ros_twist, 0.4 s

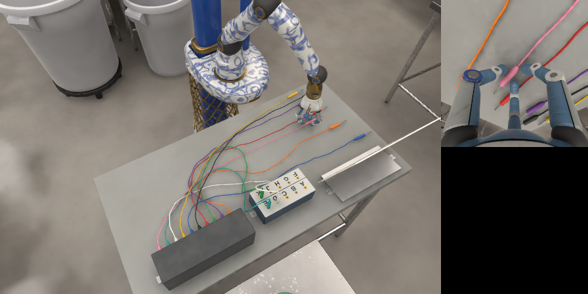R 470 166 901, 10 0 -100, -99 -12 -9, 29, tips 0 -23 146, 20 11 146, -20 11 146. Base. Camera 1080 -560 2007, -51 24 -83, 47 88 -4

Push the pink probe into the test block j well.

twist: {linear: {x: 0.004, y: 0.001, z: -0.020}, angular: {x: 0.00, y: 0.00, z: 0.00}}
gripper: {position: 0.019}
thumb: {thumb_x: 0.000, thumb_y: 0.010, thumb_z: 0.000}
index: {index_x: -0.007, index_y: -0.005, index_z: -0.001}
middle: {middle_x: 0.008, middle_y: -0.004, middle_z: -0.001}
cmd_vel: {linear: {x: 0.000, y: 0.000}, angular: {z: 0.000}}
